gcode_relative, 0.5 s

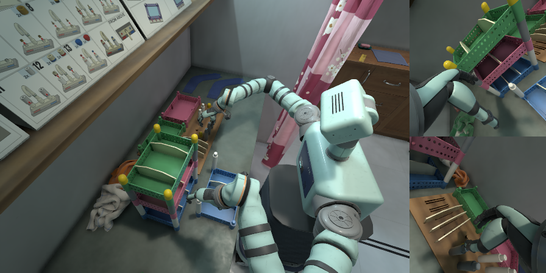R 541 -261 181, 1 0 -100, 99 13 1, 38, tips 13 14 104, 20 64 105, 5 64 105. L 469 211 304, 0 -1 -100, -100 8 0, 81, tips 13 10 103, 20 -89 104, 6 -90 105. Base. Camera 444 461 935, 9 -64 -76, -98 -18 3

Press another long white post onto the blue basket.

T1 G91 G1 X46.6 Y-110.6 Z-8.1 A0.1 B0.9 C-5.0 S37.9
